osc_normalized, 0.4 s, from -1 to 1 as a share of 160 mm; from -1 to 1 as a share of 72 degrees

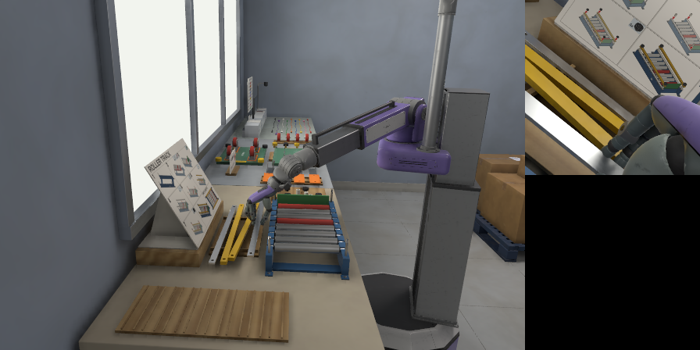R 530 626 61, -3 10 -99, 95 32 1, 14, tips 17 34 121, 22 64 123, 4 63 122, -12 61 119, -27 60 108. Base. Camera 123 1858 633, 29 -91 -29, -95 -31 1

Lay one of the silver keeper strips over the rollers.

[-0.282, -0.071, 0.522, -0.003, 0.000, 0.000, 0.99, -0.008, 0.000, 0.002, 0.000, 0.000, 0.000, 0.000, 0.000, 0.000, 0.000, 0.000, 0.000, 0.000, 0.000, 0.000, 0.000, 0.000, 0.000]
